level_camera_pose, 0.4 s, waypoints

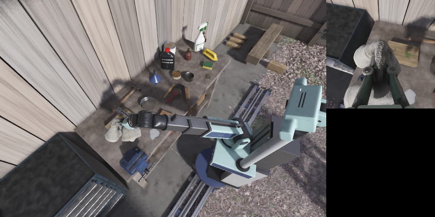R -282 809 435, -75 59 30, 37 0 93, 6. Base. Camera 2174, -3 84 54, 100 4 0
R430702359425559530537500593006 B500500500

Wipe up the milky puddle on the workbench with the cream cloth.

B468401526
